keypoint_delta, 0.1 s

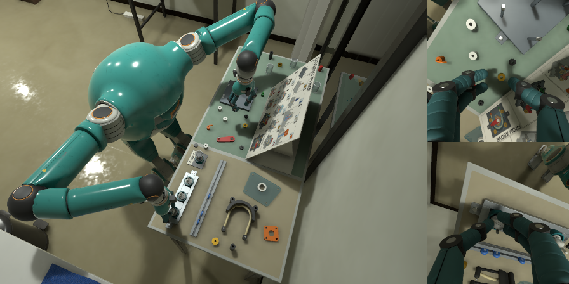R -159 908 257, 7 100 2, -5 -2 100, 8, tips 0 -14 146, 12 7 146, -12 15 147. L 114 853 686, 0 100 0, 94 0 35, 30, tips 0 24 145, 12 -23 147, -12 -23 147. Base. Camera 965, 0 86 51, 100 0 0

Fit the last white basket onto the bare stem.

R500503501502500502502500493t500501500i500500500m500498499 L500500500505500502496500499t500500500i500500500m500500500 B500500500
